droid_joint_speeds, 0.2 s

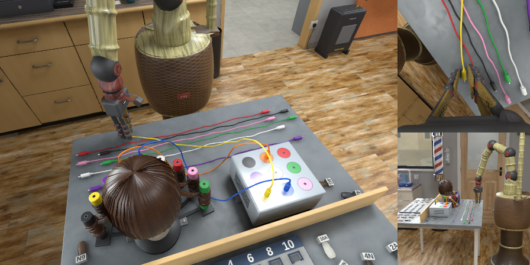R joints 34 8 51 100 -5 21 84, 387 -253 33, -1 -3 -100, 91 -41 0, 22. Torso joints 231. Base. Camera 1037 -115 674, -66 14 -74, 23 97 -2

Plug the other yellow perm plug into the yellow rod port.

[0.01, 0.07, 0.03, -0.04, 0.05, -0.07, -0.04, 1.00, 0.000, 0.000, 0.000, 0.00]
